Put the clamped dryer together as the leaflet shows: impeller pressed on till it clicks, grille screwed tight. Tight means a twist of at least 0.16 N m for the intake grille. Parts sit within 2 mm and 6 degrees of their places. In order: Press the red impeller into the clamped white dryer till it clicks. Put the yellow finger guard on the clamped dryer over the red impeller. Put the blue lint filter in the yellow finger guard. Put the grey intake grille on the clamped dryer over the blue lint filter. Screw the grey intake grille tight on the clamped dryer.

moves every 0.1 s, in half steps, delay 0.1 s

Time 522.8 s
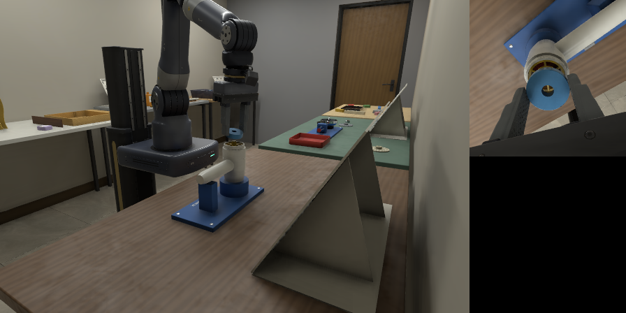C515 R498536436494600507424500435046e457435490

hold
R500500500
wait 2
R500504500504500501500
R501508498507500503500
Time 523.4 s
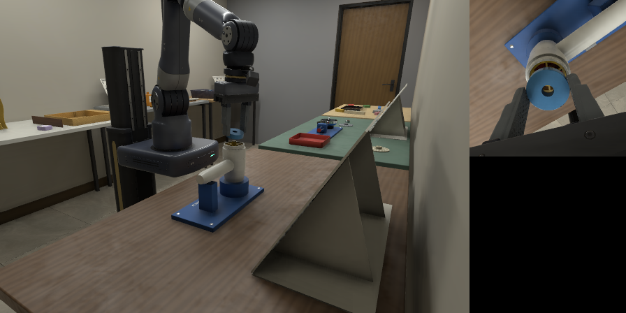C515 R499536436494600507424500435046e457435489

R501510496509500506500
R501508496509500506500
R500508500507500503500
R498510499
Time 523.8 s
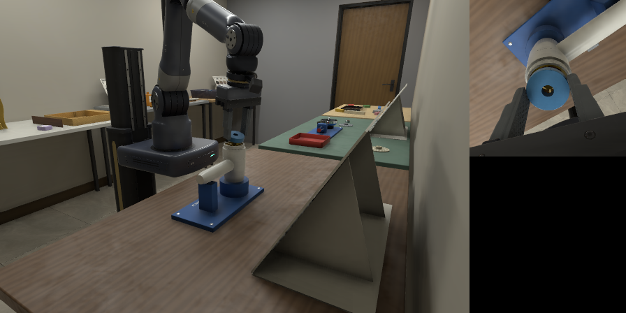C515 R499538435491599513424502435046e460437485

R497508501502500501500
R494506504
R493504508
R493502506497500497500
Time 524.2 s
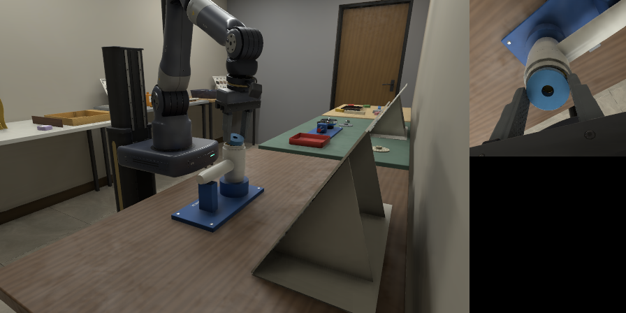C515 R498540436490598515424502435046e461437484

R497502503491500494500
R500504500487500490500
R501506498484500485500
R501504496481500482500
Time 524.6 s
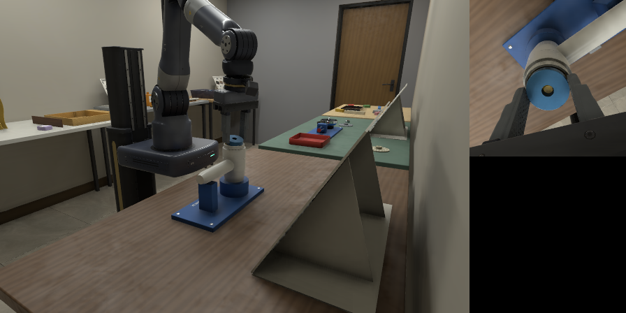C515 R498541436496600507424502435046e459436487

R501504496481502484500
R501504498484500487500
R500506500487500489500
R498506499491500490500
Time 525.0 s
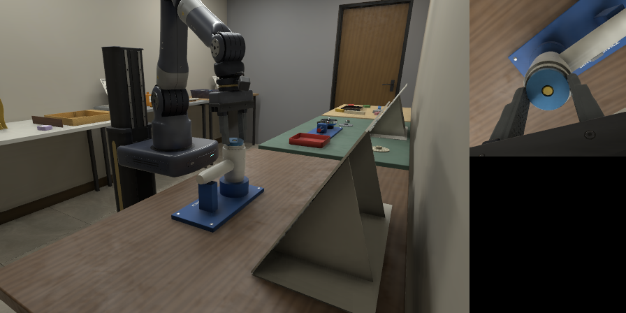C515 R498542436507600495424502435046e454433493

R498504499493500495500
hold
hold
R500500500500500500500
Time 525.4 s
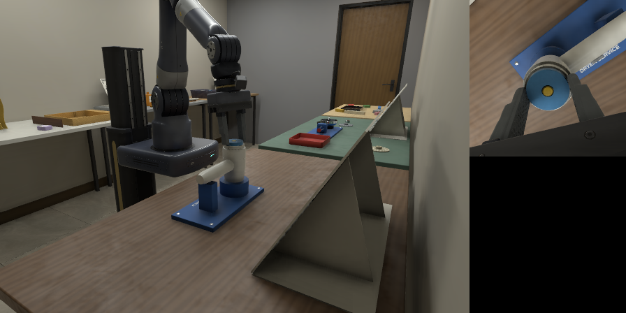C515 R498542436510599490424502435046e453433495

hold
hold
hold
R498500499500500500514
R498500499500500500509
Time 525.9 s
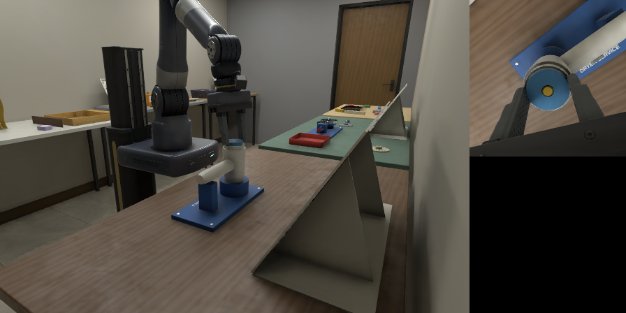C515 R498542436510599490424502435046e452433495

hold
R500500500
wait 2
R500484500
R501470503503500499500
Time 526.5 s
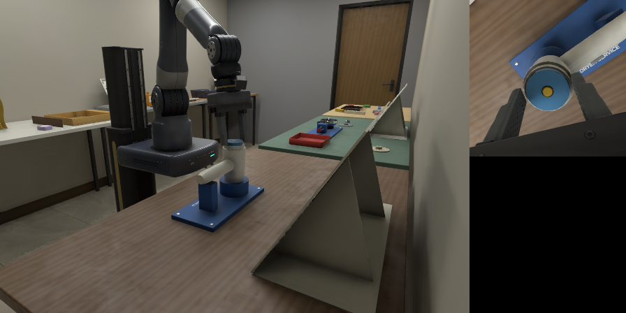C515 R498543436510599490424502435055e453433495

R515460517503494499500
R536456529502486501522
R563450542501480503500
R585450546501476503500
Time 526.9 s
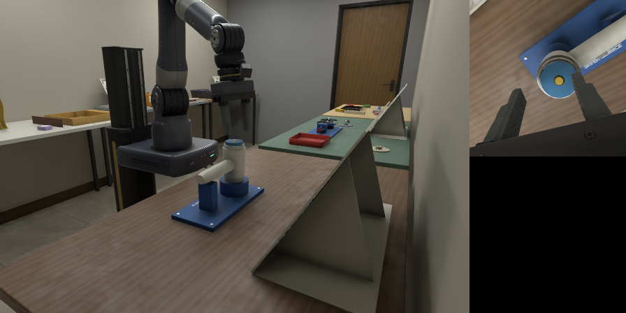C515 R502535439511599492428502431059e451432499

R602460546501470503500
R611476541503466503500
R620492534503462503500
R619508530503460503500
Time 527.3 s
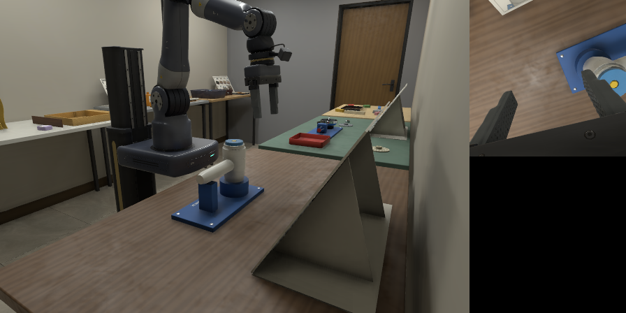C515 R523526448509599495444501417077e457433499

R619524525503458503500
R617536520501456503500
R611550518501456503500
R606560516501458503500
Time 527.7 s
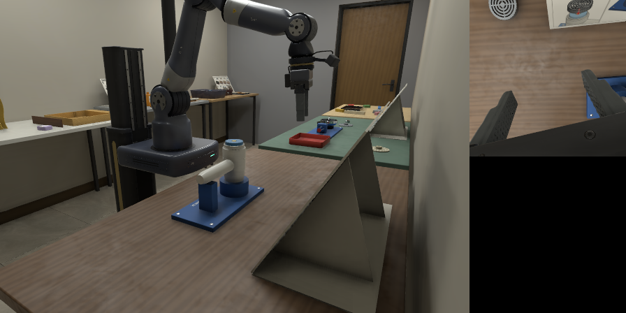C515 R549530454507600499472501404077e476440492

R594572511500460504500
R587584508499460504500
R577598507499460502500
R562602505499464502500
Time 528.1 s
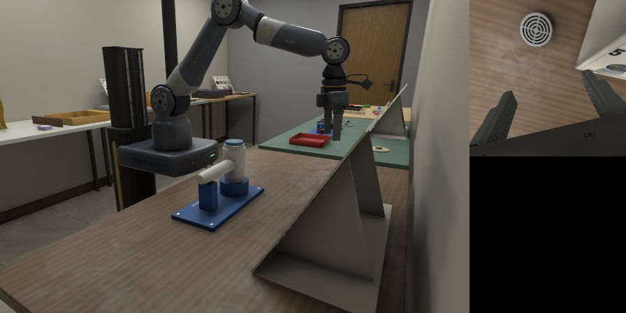C515 R571546457502600501504501400077e497455488

R546598503499468502500
R531584504498474499500
R517566500498478499500
R507544498498484499500
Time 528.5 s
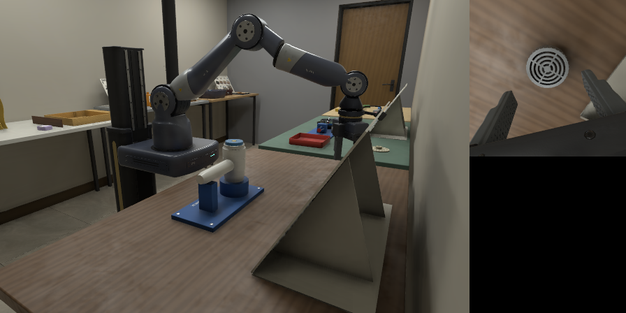C515 R582566459500600501528501404077e511470485

R501520498500492500500
R497506501500498500500
hold
R498498499
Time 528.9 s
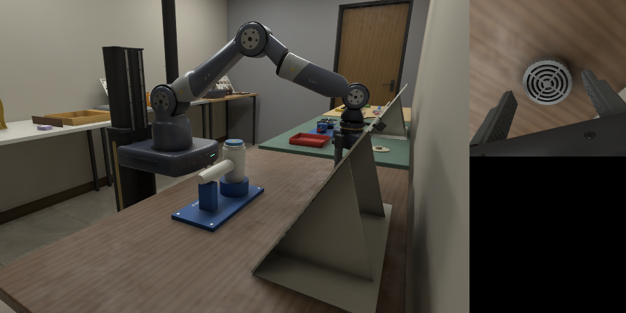C515 R583573459500600500535500406077e513474485

R498500499
R498508499
R497518501
R497524501
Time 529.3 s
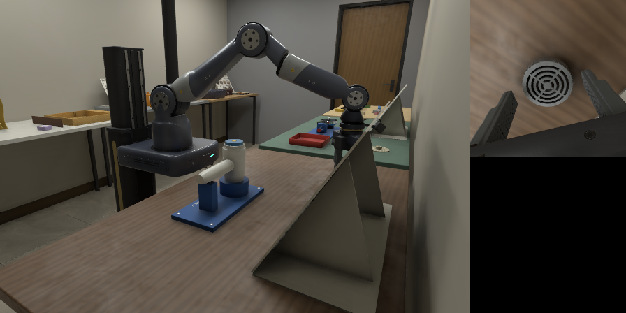C515 R583574459500600500535500406077e513475485

R497524501
R498518499
R498512499
R497506501
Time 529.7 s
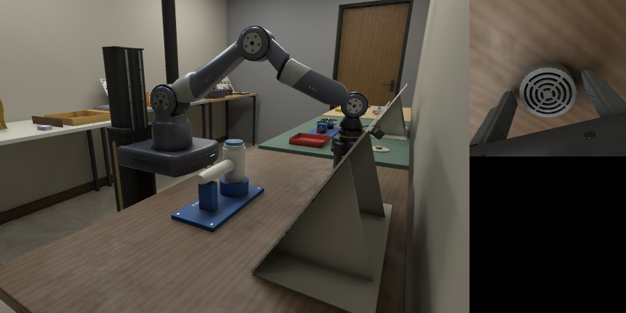C515 R583579459500600500535500406077e515477484

hold
R498498499
R498498499500500500472
hold
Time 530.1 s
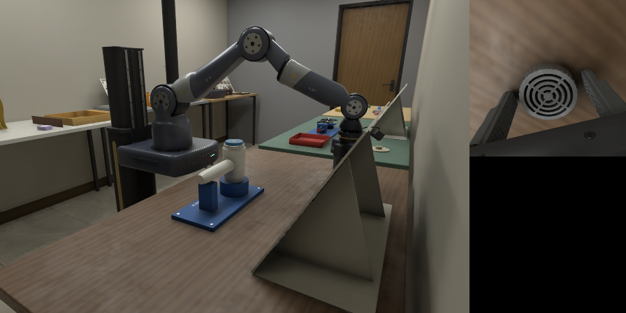C515 R583580459500600500535500406077e515478484

hold
hold
hold
hold
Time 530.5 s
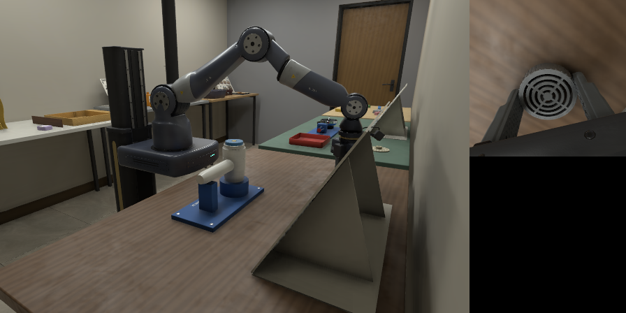C515 R583580459500600500535500406058e515478484

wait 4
R496498500
hold
hold
hold
R490480498500492500500
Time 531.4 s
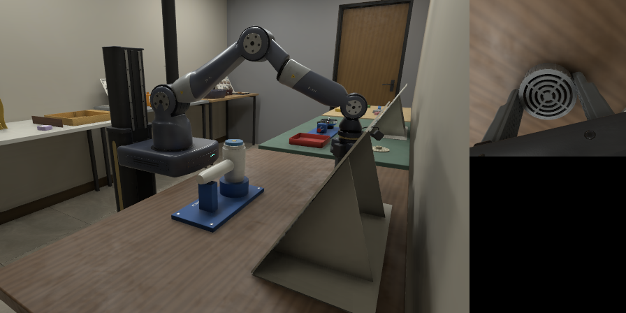C515 R583580459500600500535500406058e515477484

R481460499500482500500
R463438501497474501500
R443424503497468503500
R424416507499462504500
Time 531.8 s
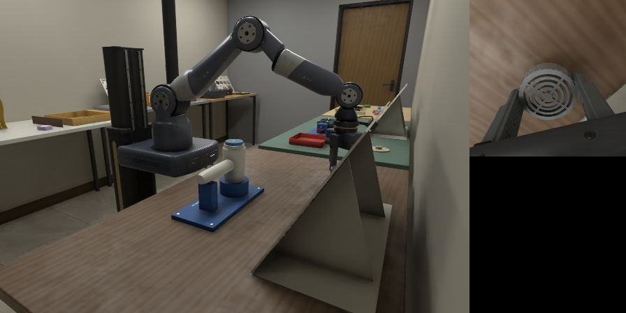C515 R578570459499600499549499413058e511470485

R411420508499458504500
R401426506499452504500
R393430505497448503500
R390438502497444503500
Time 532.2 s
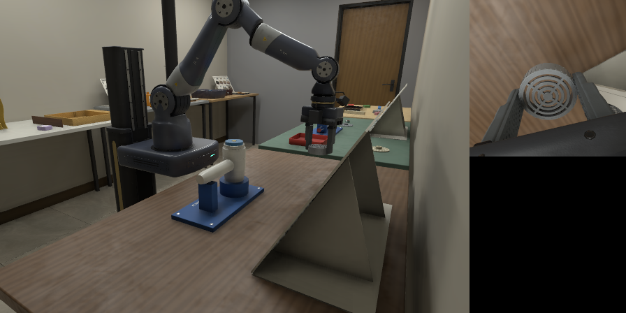C515 R558553460498600497575500434058e495452489

R389444497496444505500
R388450490496444505500
R384456484495444502500
R385464474495446502500
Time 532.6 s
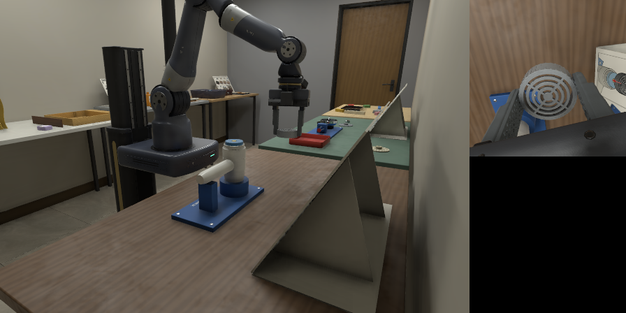C515 R534541459498600493596500471058e474438495

R385468464495446502500
R391478449495450502500
R402488438496454500500
R417498431496458500500
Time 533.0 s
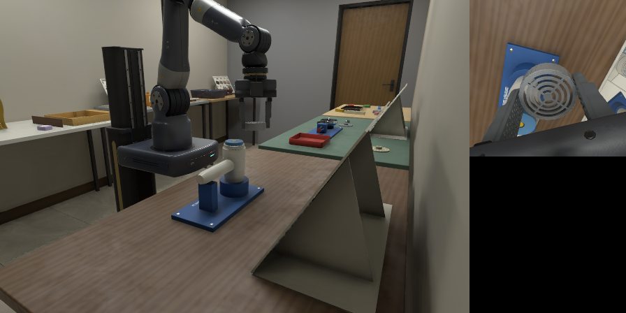C515 R510536451501600490600500510058e455432501

R438504433496464500500
R461506446496474500500
R477504461497480501500
R489502479497488501500
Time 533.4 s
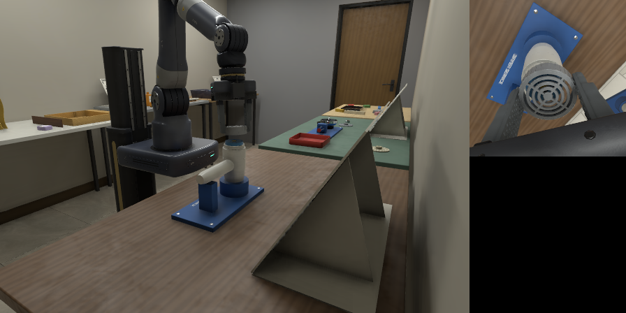C515 R498536438505599489594499534058e451432500

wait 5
R500500500
hold
hold
R500514500
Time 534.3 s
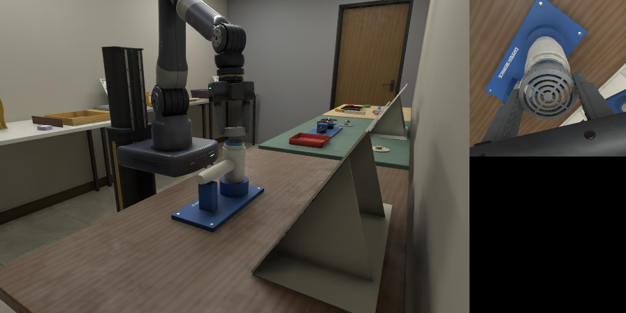C515 R498536436504599488593500537058e451432499

R499524502
R499522502
R499516502
R501510498
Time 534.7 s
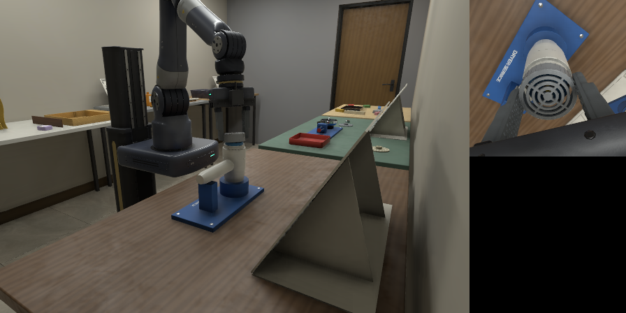C515 R498541437505599488593500537058e452432497

R500504494502500501500
R500502494509500504500
R501502496515500506500
R501502496515500506500
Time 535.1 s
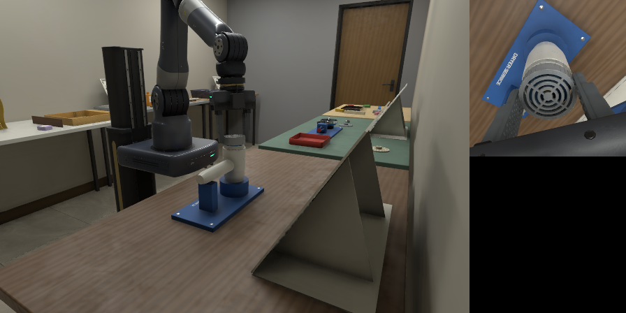C515 R498542436502600493593500537058e454433494

R501502498509500504500
R501504498504500500500
R501504498
R501502498
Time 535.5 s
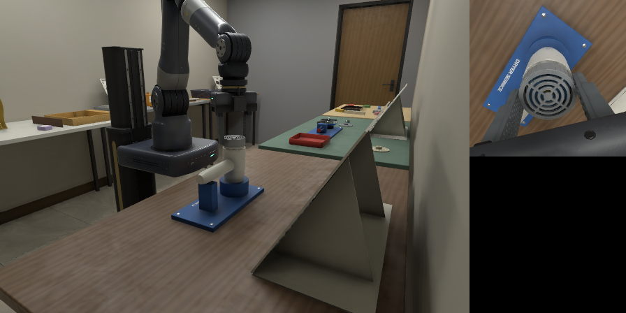C515 R498543436500600500593500537058e457434491

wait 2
R501502498500542500500
R500502500501586498500
R500502500501608498500
R500502500501614498500
